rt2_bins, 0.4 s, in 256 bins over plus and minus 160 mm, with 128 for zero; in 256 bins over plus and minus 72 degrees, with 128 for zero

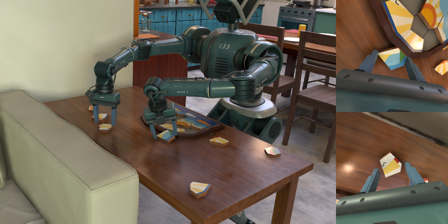R 613 -56 35, 0 0 -100, 61 -79 0, 64. L 455 138 25, -33 -8 -94, -80 55 23, 69. Base. Camera 1195 1204 605, -54 -77 -35, -83 56 5

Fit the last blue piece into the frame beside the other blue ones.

0 128 128 128 128 128 128 107 126 126 143 131 121 132 107 128 128 128
